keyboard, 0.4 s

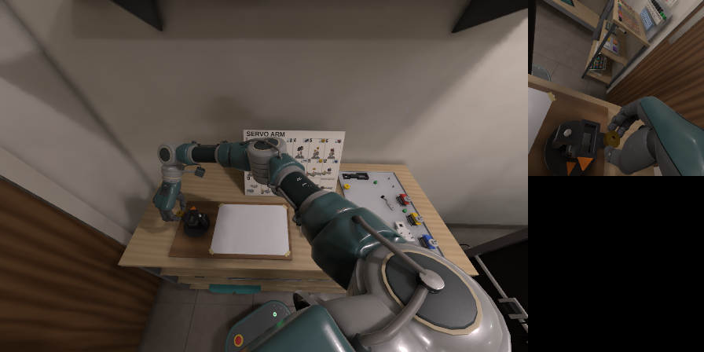R -307 579 309, 0 100 0, -36 0 -93, 19, tips 15 31 124, 24 65 125, 6 64 125, -10 40 63, -21 39 57. Base. Head -29 50. Camera 702, 0 77 64, 100 0 0

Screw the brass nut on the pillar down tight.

> d1 i1 e32 x16 thumb 1 1 0 index 0 -2 0 middle 0 -2 0 ring 0 0 -4 little 0 1 -3
